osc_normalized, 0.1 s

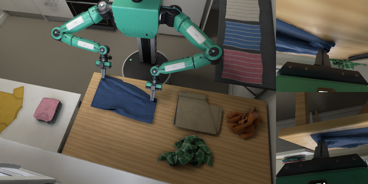R 473 -219 810, 74 2 -67, -1 100 1, 2. L 591 200 817, 74 -1 -68, 1 100 0, 3. Base. Camera 1079 324 1984, -40 -18 -90, -23 97 -9

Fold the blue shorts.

[-0.002, 0.000, 0.000, -0.004, 0.002, 0.001, 1.00, 0.002, 0.000, -0.003, -0.004, -0.001, -0.004, 1.00, 0.000, 0.000, 0.000]
